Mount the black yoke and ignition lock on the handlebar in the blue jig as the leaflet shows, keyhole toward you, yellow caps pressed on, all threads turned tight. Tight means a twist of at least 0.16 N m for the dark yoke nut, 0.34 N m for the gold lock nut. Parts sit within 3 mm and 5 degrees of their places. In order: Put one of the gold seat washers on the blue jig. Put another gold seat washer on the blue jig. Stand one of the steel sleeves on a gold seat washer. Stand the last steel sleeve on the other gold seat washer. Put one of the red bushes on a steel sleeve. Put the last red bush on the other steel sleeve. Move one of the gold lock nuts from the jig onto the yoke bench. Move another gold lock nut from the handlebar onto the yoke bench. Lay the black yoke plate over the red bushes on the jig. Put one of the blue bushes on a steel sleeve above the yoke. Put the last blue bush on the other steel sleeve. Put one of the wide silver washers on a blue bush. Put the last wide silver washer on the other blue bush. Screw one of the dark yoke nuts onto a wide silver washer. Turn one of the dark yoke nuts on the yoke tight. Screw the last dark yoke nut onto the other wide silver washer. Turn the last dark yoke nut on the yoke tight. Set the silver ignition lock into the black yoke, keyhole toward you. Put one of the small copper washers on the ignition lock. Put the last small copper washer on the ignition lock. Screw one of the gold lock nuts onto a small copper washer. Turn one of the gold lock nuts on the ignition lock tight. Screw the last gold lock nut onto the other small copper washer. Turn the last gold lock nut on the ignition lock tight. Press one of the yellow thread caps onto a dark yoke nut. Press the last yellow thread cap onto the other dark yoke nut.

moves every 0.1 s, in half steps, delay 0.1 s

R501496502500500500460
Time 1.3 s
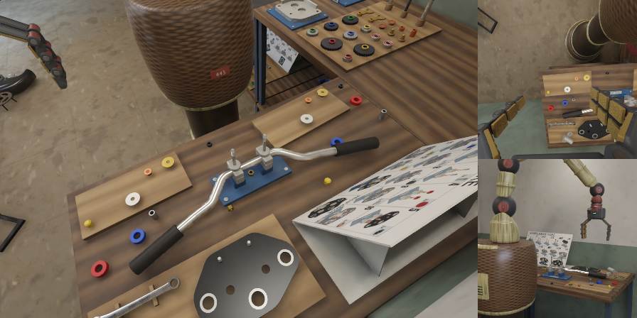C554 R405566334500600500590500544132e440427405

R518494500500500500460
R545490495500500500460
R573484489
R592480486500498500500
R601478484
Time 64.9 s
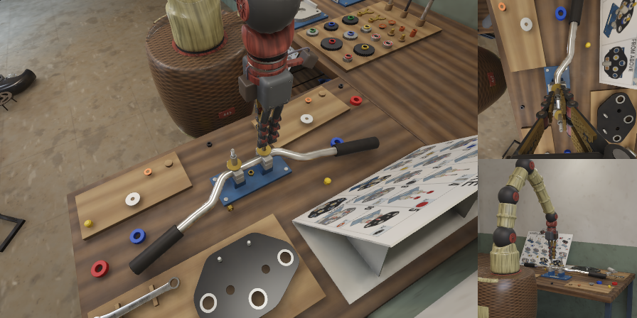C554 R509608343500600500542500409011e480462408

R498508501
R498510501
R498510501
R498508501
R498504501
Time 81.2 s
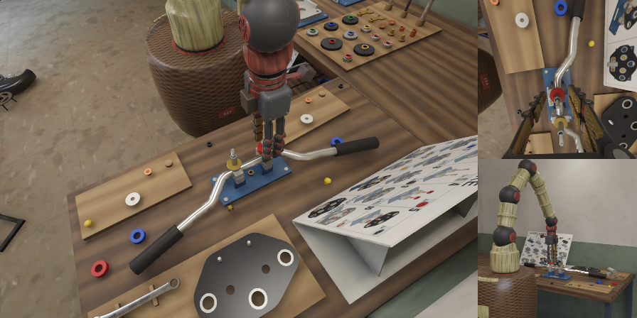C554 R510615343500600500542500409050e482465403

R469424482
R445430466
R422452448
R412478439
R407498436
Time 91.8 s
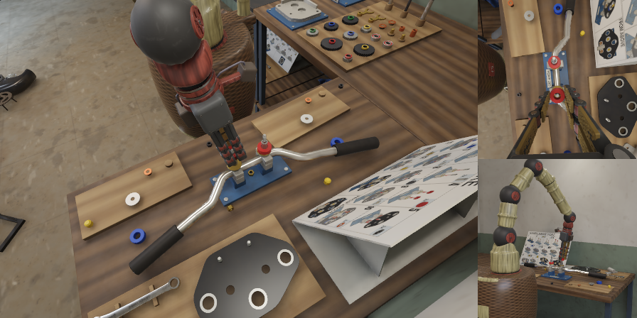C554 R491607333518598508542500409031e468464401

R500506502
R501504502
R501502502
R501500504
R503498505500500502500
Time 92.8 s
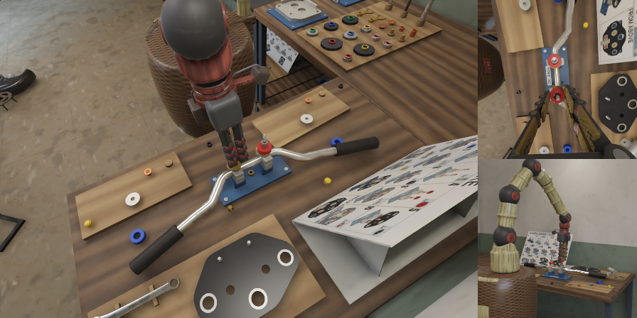C554 R492609334506600503542500409031e471464402

R500504502
R498508501
R498508501
R498508500
R498508501
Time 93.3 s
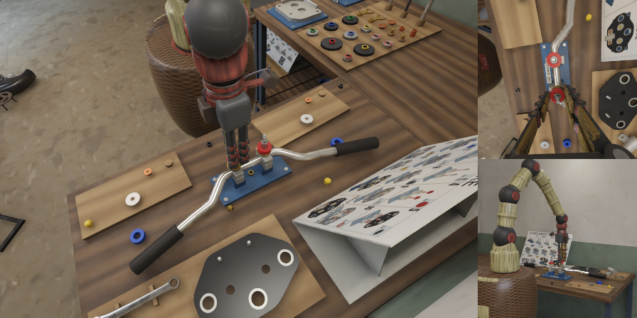C554 R492611334500600500542500409031e474465403

R498508501
R500508502
R500506502
R500508502
R498508501
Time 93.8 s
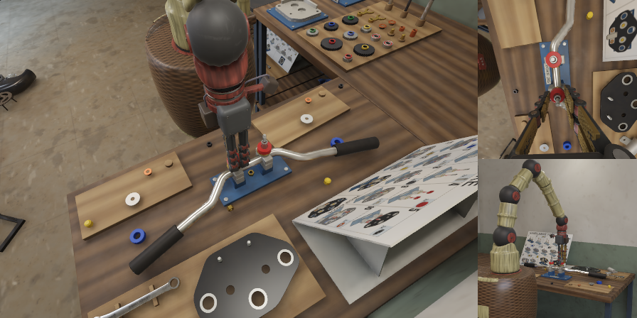C554 R492614334500600500542500409031e474466401

R498508501
R500504502
R500500502
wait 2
R500500502500500500540
R500500502500500500540
R498498501500500500540
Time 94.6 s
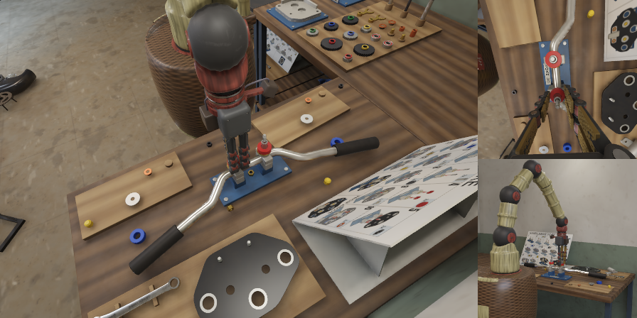C554 R492615334500600500542500409031e474467399

R498498501500500500540
R500498502500500500540
R500498502498500500540
R500496502498500500540
R497496503500500500540
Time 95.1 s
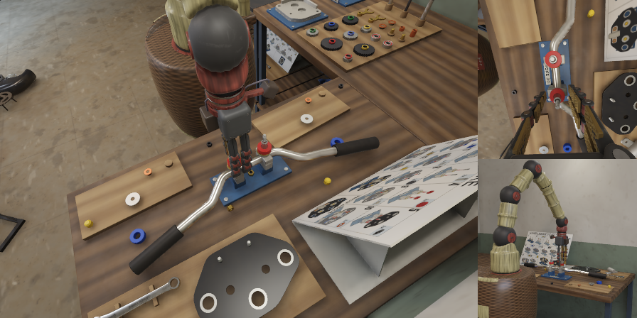C554 R492616334500600500542500409054e475467399

R498496501500500500540
R500498502500500500538
hold
hold
hold
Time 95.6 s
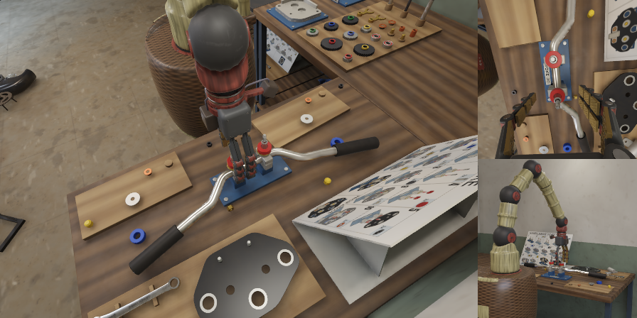C554 R492616334500600500542500409099e475467400

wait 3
R498496501
hold
R500482502498496500500
R500456500497488497500
R502444500491470494500
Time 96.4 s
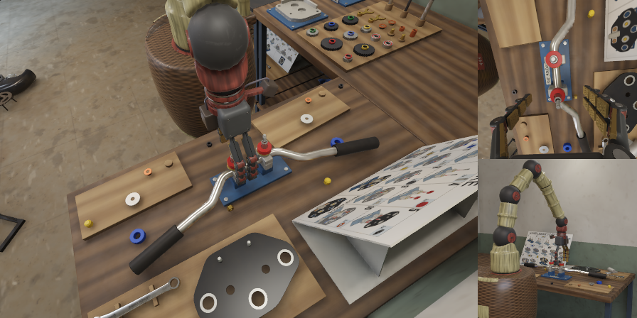C554 R492615334500600500543500410110e474466400

R503452503488452491500
R505470505486440488500
R508478502485436484500
R508480502488436483500
R507480504488436481500
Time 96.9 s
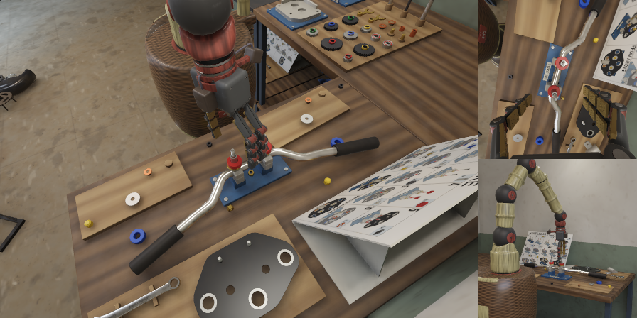C554 R494605334511599491575486436110e470461411

R507480504491436479500
R505480503493434478500
R505480503497434479500
R507480504499434479500
R507480506501436478500
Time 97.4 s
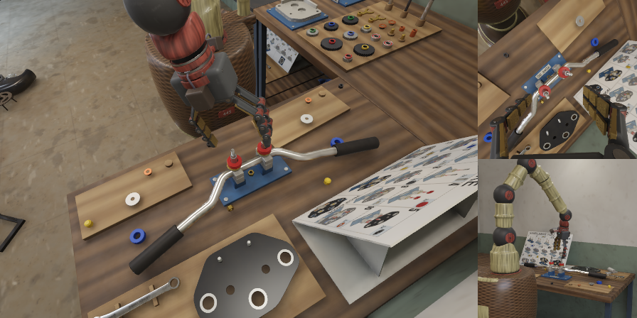C554 R496600335533594496594467488110e465462412

R506480508503436478500
R506482508505436479500
R506482508509436480500
R506482508511436480500
R506482508513436482500
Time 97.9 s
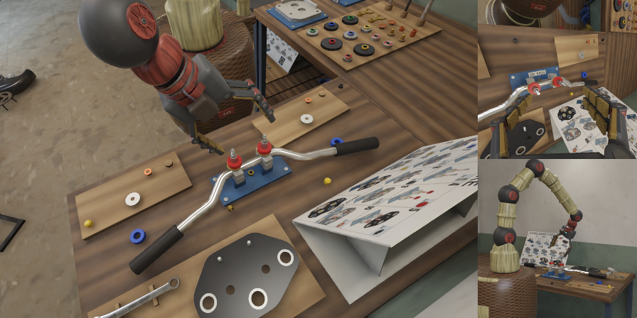C554 R498596336545586522578450538110e463467399

R506486508514438485500
R506490508515440487500
R504492507517440490500
R504496509519440490500
R504500509518442492500
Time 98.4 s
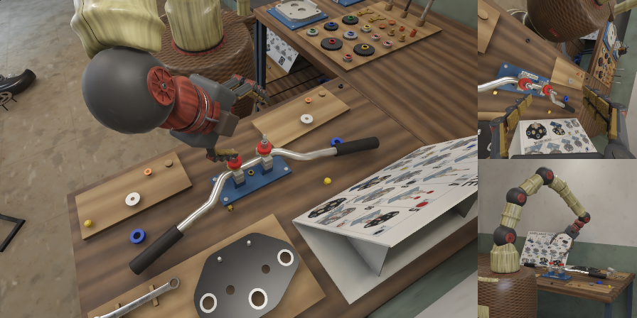C554 R499593337534576555540435565110e467477382

R504506507517444496500
R504512507517444498500
R504522507519446498500
R504538507518450500500
R502556507516454502500
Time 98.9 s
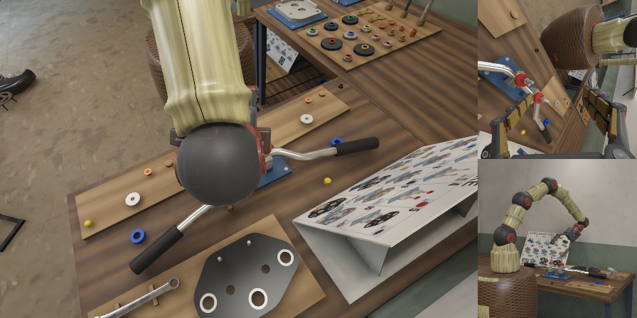C554 R500595338504564577503423564110e479490369

R501568506510464502500
R499572506506478501500
R497572503502490500500
R497574503
R498566501
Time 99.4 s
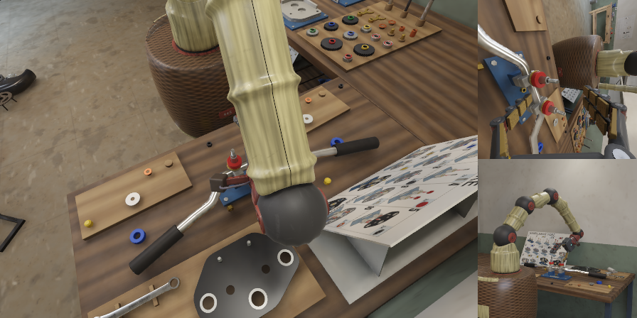C554 R500613339481556581487417554110e489506360

R500552502
R500532502
hold
hold
hold
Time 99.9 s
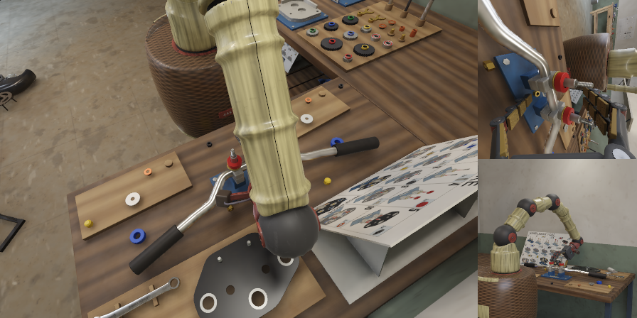C554 R500625339481556581487417555110e490514356

hold
hold
R500500502
R499500506
R498502510
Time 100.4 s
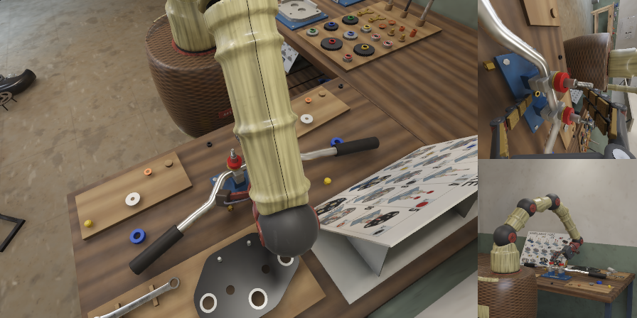C554 R500625339481557580487418555110e490513356

R498502510
R498504508
R499504504
R500504502
R498504501
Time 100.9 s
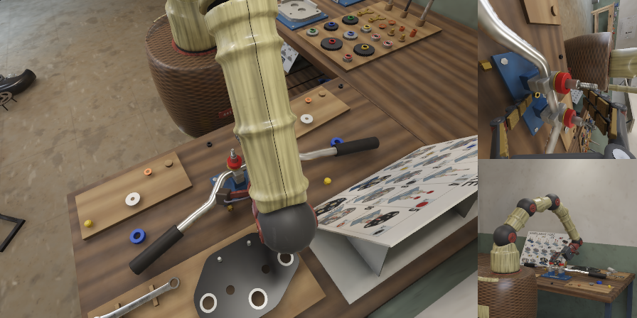C554 R500627340481557580487418555110e490514356

R497504503
hold
R500498502
hold
hold
R499498504
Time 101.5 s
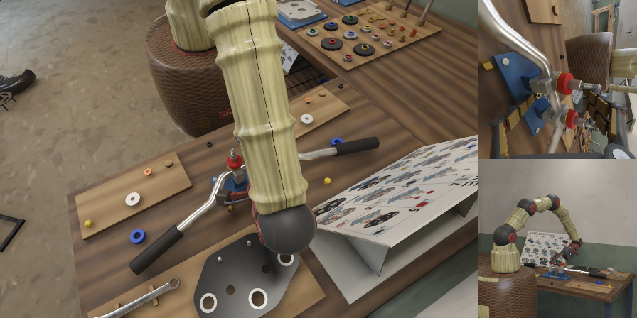C554 R500627340481557580487418555110e490514356

R498496510
R497496514
R494496515
R495498513
R495498513
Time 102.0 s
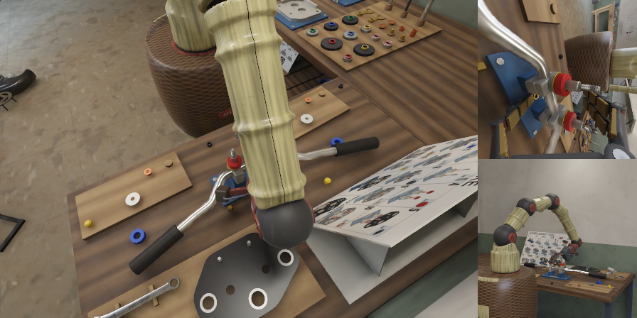C554 R500627342481557580487418555110e490513357

R497498514
R497498514
R497498514
R497498514
R497496514
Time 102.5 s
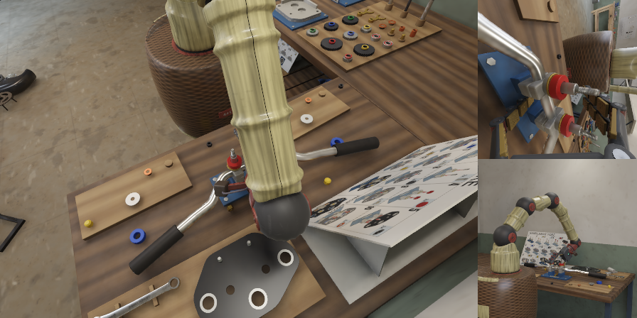C554 R499627345481557580487418555110e490512358

R495496513
R495496513
R495498513
R497498514
R497498514
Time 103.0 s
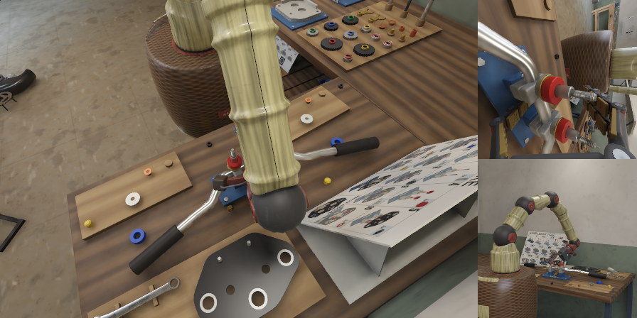C554 R498627348481557580487418555110e490510359

R497498514
R497496514
R497496514
R495496513
R495498511
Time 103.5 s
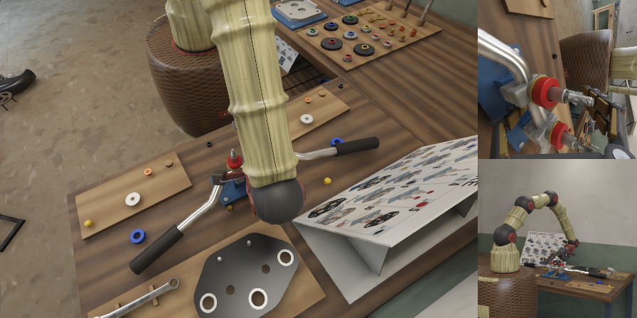C554 R498627351481557580487418555110e490508360

hold
hold
hold
R504496483
R509494463
R512494450
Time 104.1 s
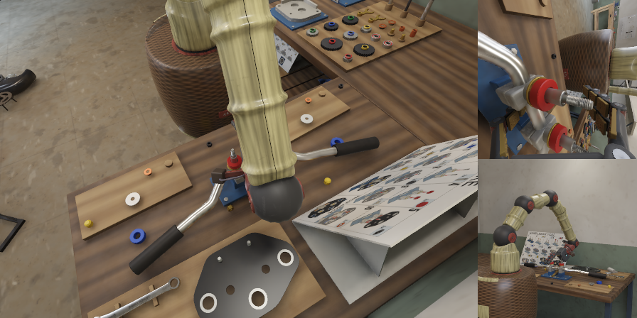C554 R498627351481557580487418555110e490508360

R512492450
R509476455
R506458467
R502432482
R501416496
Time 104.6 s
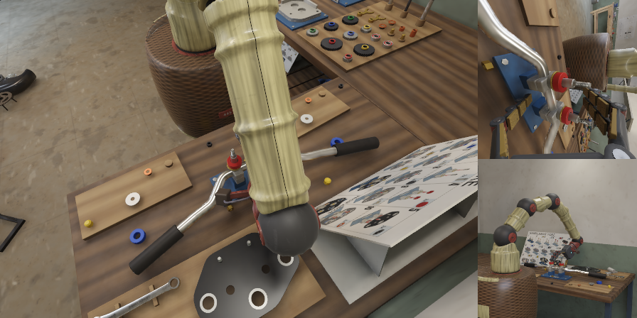C554 R501623338481556580487417555110e490512357

R500406500
R500412502
R500430500
R500452500
R500474502
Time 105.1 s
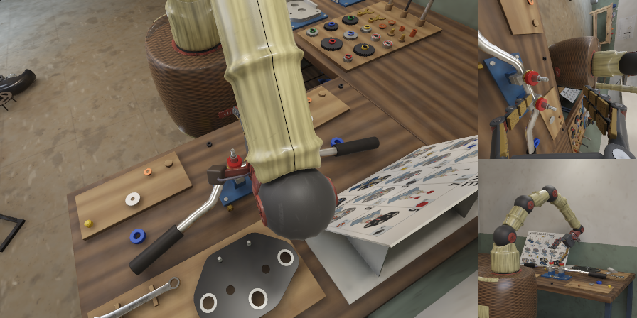C554 R501602338481557580487418556110e488500363

hold
hold
hold
R499498506492508498460
R498498510483516496460
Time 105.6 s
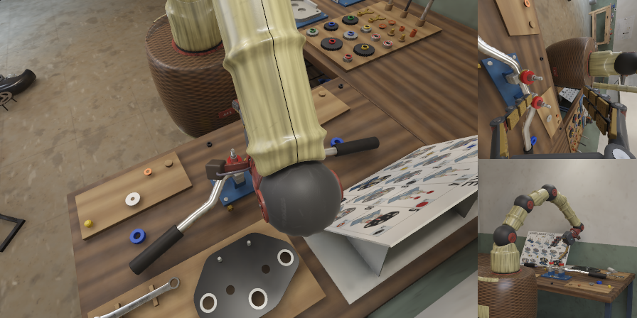C554 R501599338481557580487418555110e488499364

R494496515476520496460
R492496515474522496500
R495498513474524498500
R497496512474524498460
R497498512475522500460
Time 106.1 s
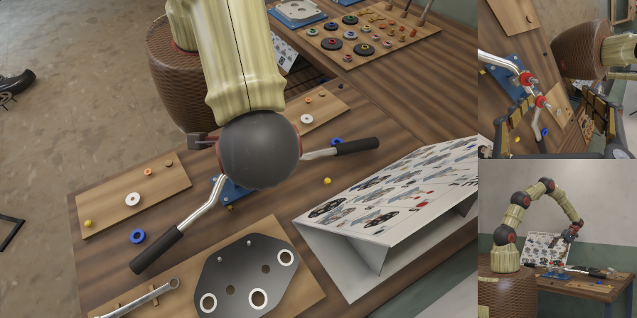C554 R500600340496572570496430571102e481487373

R495496511475522500460
R495496513475522502460
R495496513473524502460
R497496514474524504463
R495496513474522504500
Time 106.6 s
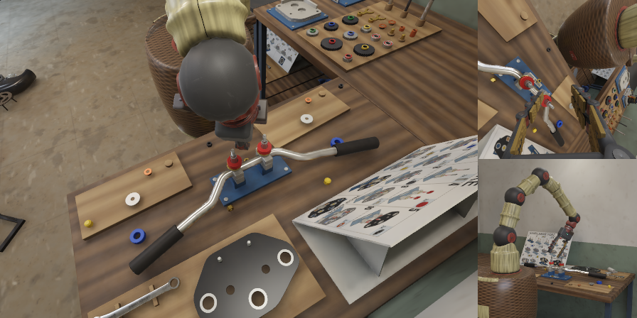C554 R499600343508585551513448584058e475475387

R495496513476522506500
R495496511476522506500
R495498513475522508500
R495498513475522508500
R495502513475524510500
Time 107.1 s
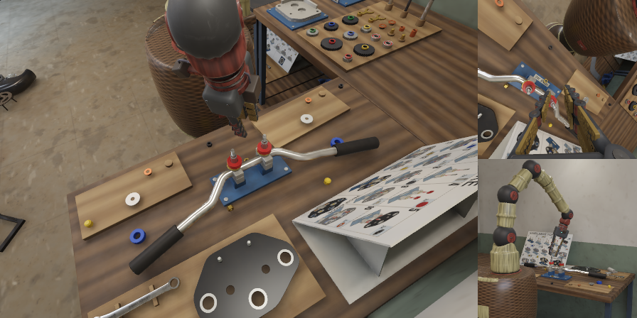C554 R498600346511595529534469589030e472466403

R495506513477524511500
R493516513478522513500
R493526511478520513500
R495546511481518512500
R496560509485516509500
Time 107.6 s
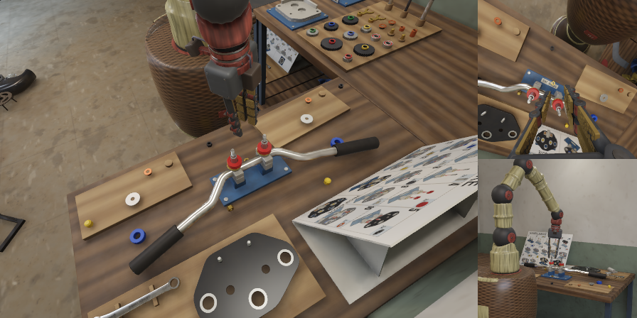C554 R497604349504600507553492584030e472462416

R497570505493510504500
R498572501
R495574503498500500500
R496570501
R497558503
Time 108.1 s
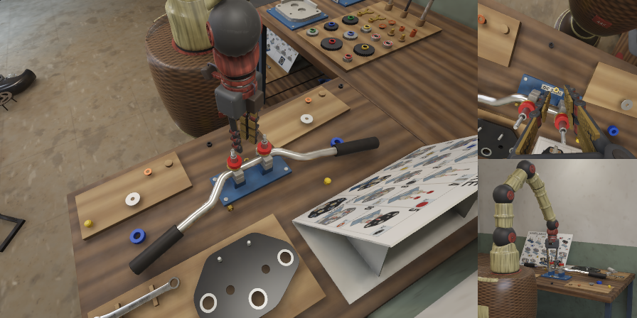C554 R497622350500600501560499580030e476469408

R499542504
R499520504
R498506501
R498496501500500500500
R498496501
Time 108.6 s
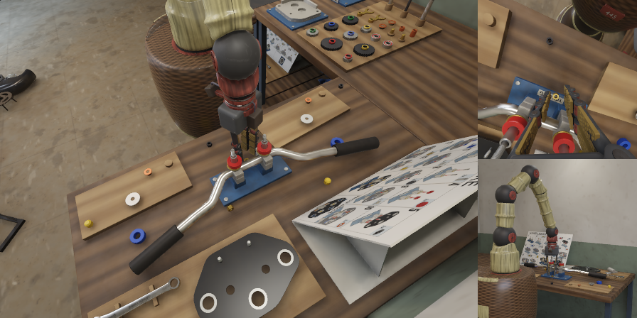C554 R497632350500600500560500580030e478473401

hold
hold
R498498500500502500500
R498500500500504500500
R498500500500506500500
R496500499500508500500
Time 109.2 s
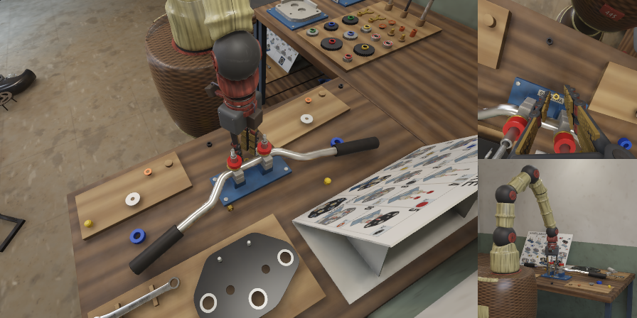C554 R497632350500600500561500579030e478474401

R496500499500508500500
R498504500500506500500
R498506500
R498508501
R498508501
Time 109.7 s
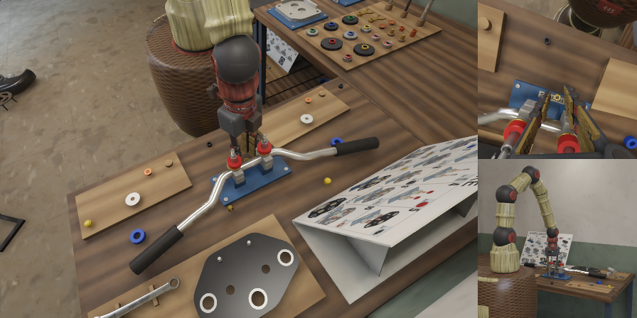C554 R496634349500600501565500576030e479475399

R500508502
R500504502
R498500501
R498498501
hold
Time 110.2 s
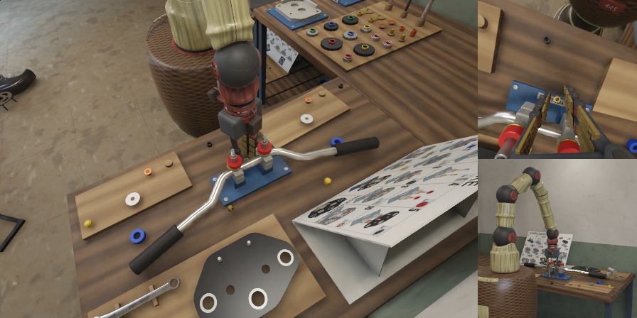C554 R496636349500600501565500576030e479476398

hold
R498496501498500500470
hold
hold
hold
R500498500
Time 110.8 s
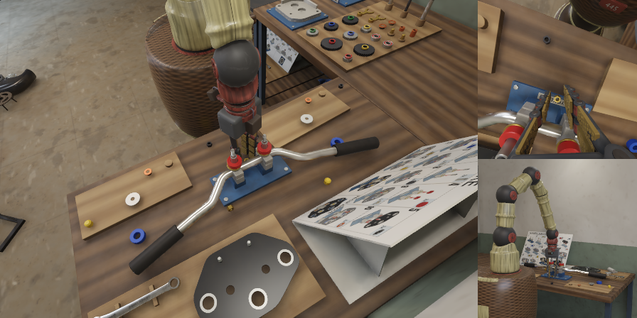C554 R496636350500600500565500576027e479476398

hold
hold
R498498501
hold
hold
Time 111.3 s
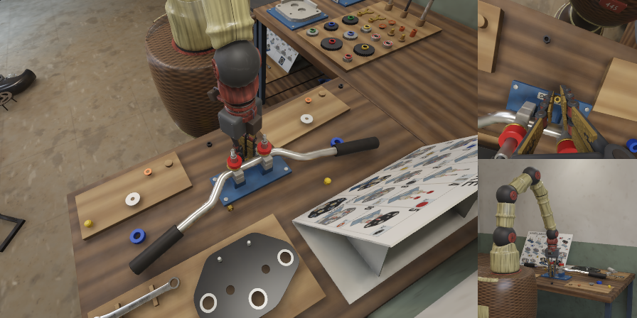C554 R496636349500600500565500576013e479476398

R493490513500494500500
R486476532500480500500
R475472560500460500500
R466482588502440500500
R461496602502430500500
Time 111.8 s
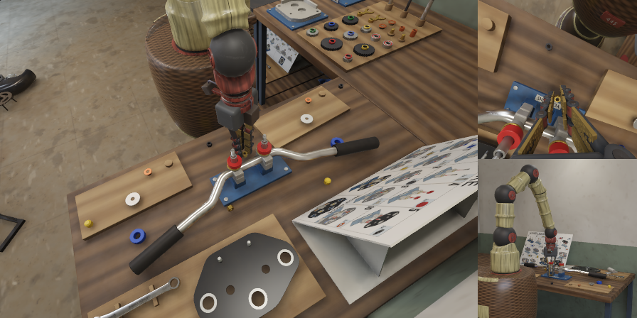C554 R494633355500600500554500584013e477472404

R461502600502430500500
R468508579502444500500
R480518547502466500500
R491522520502484500500
hold
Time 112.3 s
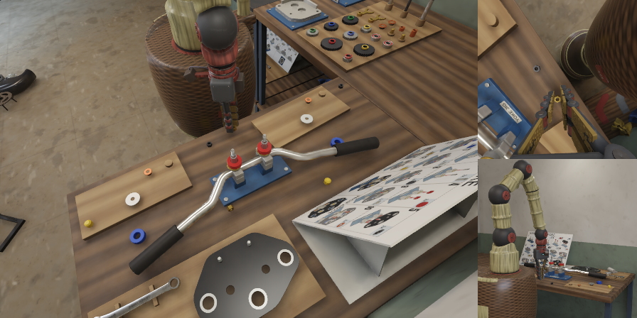C554 R486634377500600500505500600013e473469414

hold
hold
hold
hold
hold
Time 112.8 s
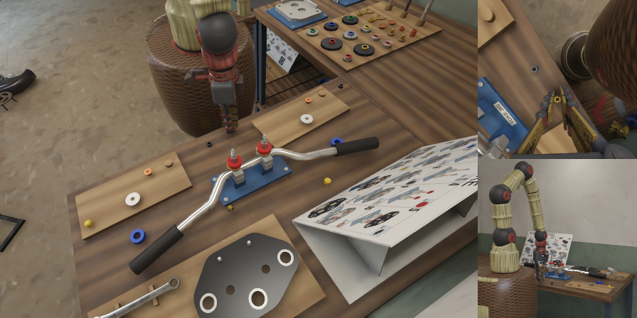C554 R486636377499600500503500600013e474470413

R498500500
R498504501
R498508501
R498508501
R498508501
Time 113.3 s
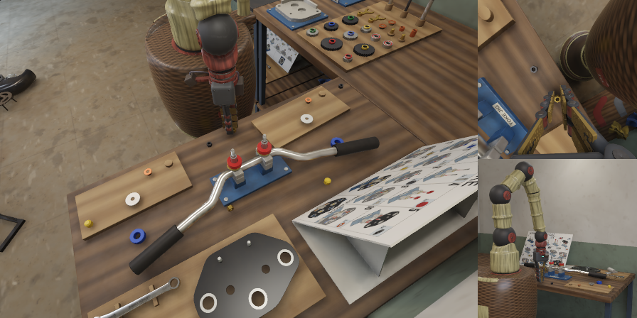C554 R486637377499600500503500600013e474471412

R498506501
R498504501
R498498501
hold
hold
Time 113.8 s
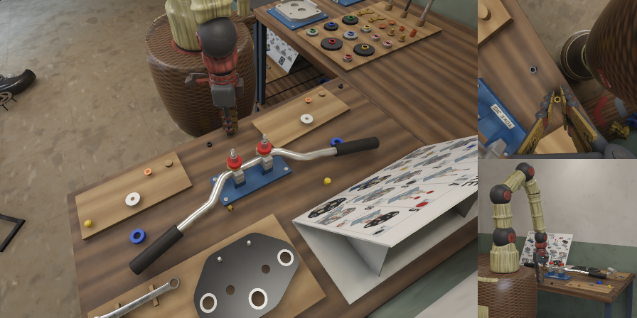C554 R486638378500600500503500600013e474471411

hold
hold
hold
R498498501500500498519
hold
hold
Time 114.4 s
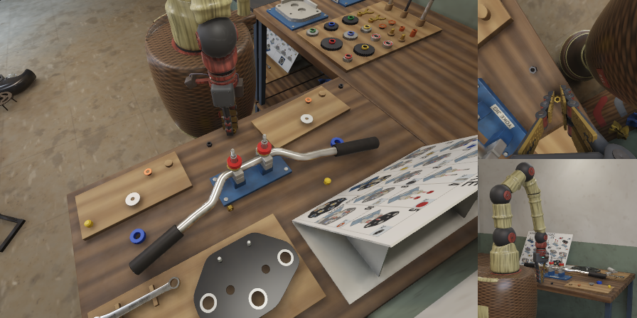C554 R486638378500600501503499600013e474471411

hold
R500496500
hold
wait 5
R498496501
R498480501
